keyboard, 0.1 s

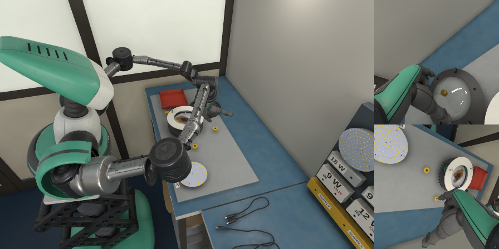R 132 608 720, 72 69 11, -66 63 40, 72, tips 15 -12 123, 15 106 124, 6 44 74, -10 40 66, -21 39 60. L 96 720 1031, 2 100 1, -97 3 -26, 70, tips 15 12 123, 16 -101 125, 6 -43 74, -10 -40 66, -21 -39 59. Base. Camera 1605, -1 67 74, 100 1 0

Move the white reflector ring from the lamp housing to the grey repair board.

R> a11 f2 w3 i2 e5 j6
